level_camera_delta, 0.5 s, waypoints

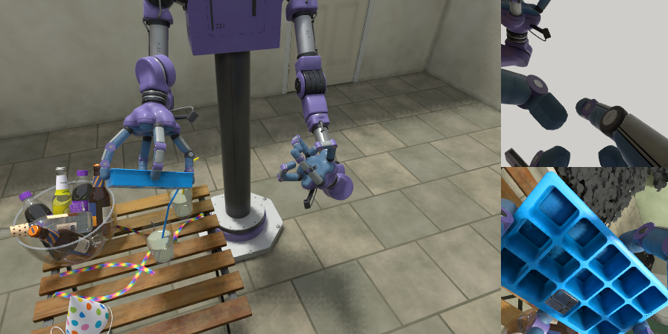R -246 524 614, 0 66 -75, -87 -37 -33, 182, tips 0 -102 177, 59 3 178, 0 100 179, -63 3 178. L 125 555 750, -62 -73 -29, 20 21 -96, 15, tips 0 0 179, 35 0 132, 0 -34 132, -34 0 132. Camera 867, 0 63 78, 100 0 0

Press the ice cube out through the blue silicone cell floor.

R380518486472519528485t499535504i469499492m499457502r537494488 L500500500500500500501t500501501i500500500m500499501r500500500
